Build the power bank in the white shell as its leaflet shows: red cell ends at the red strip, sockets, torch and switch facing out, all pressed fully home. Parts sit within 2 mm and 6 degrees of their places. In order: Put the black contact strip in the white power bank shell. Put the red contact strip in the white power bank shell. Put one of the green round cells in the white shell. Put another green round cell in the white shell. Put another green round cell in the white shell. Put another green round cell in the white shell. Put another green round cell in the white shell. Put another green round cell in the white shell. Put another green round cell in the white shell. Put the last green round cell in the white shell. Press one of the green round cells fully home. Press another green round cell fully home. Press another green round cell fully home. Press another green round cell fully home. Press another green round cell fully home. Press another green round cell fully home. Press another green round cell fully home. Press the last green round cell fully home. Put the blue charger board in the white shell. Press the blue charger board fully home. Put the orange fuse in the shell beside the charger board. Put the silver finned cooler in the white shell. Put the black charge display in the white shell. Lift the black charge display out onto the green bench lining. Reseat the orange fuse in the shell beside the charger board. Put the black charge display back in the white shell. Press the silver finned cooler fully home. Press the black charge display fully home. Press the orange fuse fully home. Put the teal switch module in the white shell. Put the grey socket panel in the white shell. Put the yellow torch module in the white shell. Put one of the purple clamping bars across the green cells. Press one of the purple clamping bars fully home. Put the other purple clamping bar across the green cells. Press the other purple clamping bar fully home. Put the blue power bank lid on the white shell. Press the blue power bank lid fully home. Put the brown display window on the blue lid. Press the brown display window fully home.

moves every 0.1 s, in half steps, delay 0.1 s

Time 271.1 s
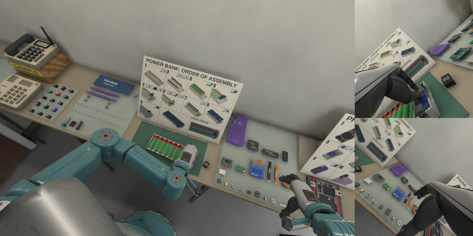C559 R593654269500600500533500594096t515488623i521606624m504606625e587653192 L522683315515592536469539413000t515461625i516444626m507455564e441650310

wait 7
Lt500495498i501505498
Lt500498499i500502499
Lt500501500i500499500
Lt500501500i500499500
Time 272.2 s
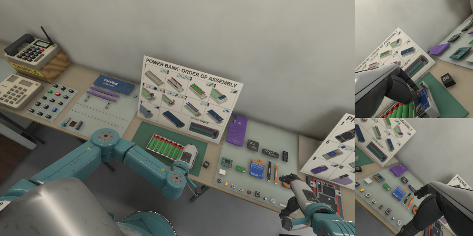C559 R593654270500600500533500594096t515488623i521606624m504606625e587653192 L522683315515592536469539413000t515461624i516443626m507455564e441650310

Lt500503500i500499500
Lt500504500i500498499
Lt500507500i499496499m500500502
Lt500507501m500501505
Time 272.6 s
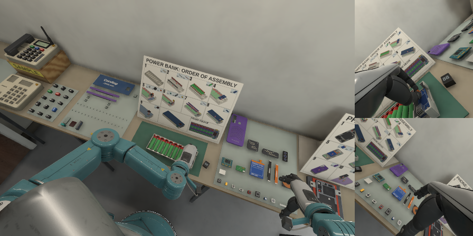C559 R593654270500600500533500594096t515488623i521606624m504606625e587653192 L522683316515592536469539413000t515463624i516441625m507455565e441650310

Lt500507501m500500504
Lt500506501m500501506
Lt500506501i500498501m500500505
Lt500506501m500501504
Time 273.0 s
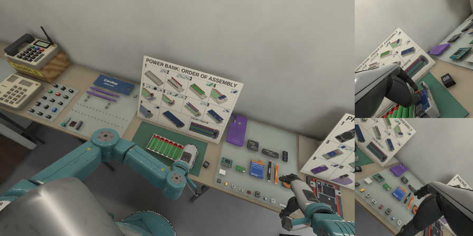C559 R593654269500600500533500594096t515488623i521606624m504606625e587653192 L522683315516592536469539413003t515465624i516439625m507456571e441650311

Lt500506501m500500502
Li499498501m500500502
Lt499506502
hold
L501498502
L501492502t500506502
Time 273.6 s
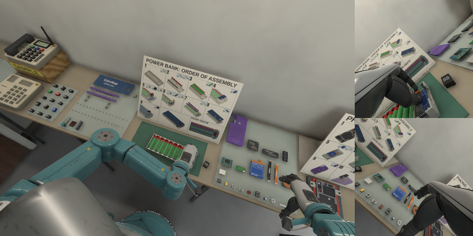C559 R593654269500600500533500594096t515488623i521606624m504606625e587653192 L522683315516592536469539413005t515467624i515439626m507456574e441650311

L500478500
L499464498t500501500
L499460498t500496499i500501500
L499464498
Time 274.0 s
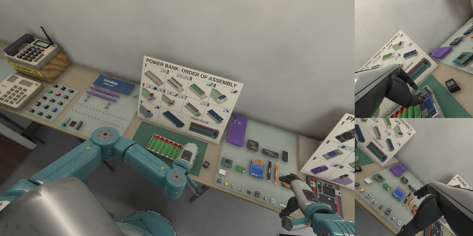C559 R593654269500600500533500594096t515488623i521606624m504606625e587653192 L522677315516592536469539413009t515471625i515438626m507456575e442647311

L499478498t500496499
L500492500
L500498500
hold
